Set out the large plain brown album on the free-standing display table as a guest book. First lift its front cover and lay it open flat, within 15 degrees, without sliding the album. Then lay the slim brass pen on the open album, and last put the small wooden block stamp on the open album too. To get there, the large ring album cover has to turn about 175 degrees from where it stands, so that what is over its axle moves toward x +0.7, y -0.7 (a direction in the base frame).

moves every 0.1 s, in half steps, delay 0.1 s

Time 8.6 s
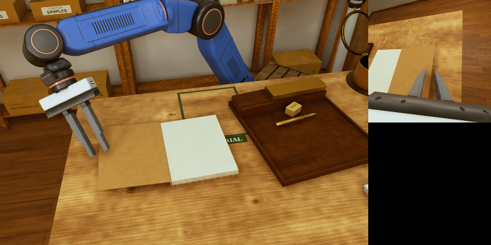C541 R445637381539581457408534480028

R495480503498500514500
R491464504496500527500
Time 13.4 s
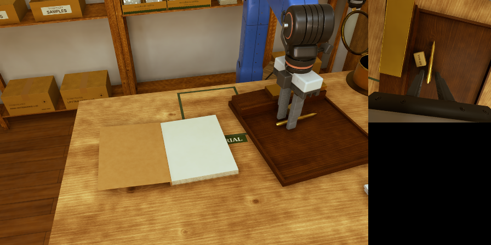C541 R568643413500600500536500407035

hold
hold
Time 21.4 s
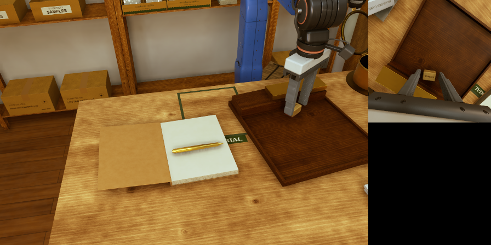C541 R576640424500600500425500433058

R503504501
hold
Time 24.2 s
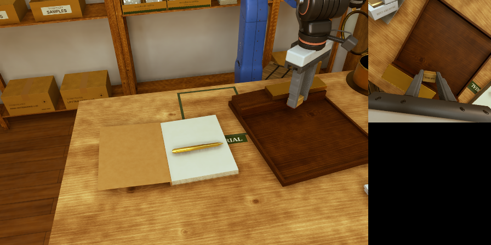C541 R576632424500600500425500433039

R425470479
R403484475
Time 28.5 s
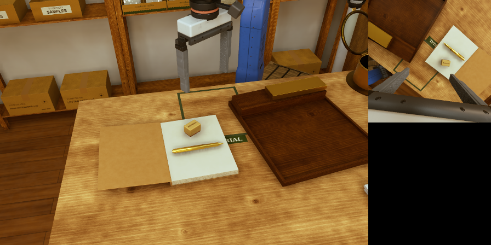C541 R512611422500600499425500433128

hold
hold
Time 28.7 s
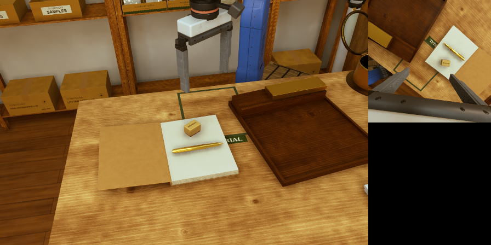C541 R512611422500600499425500433128

done
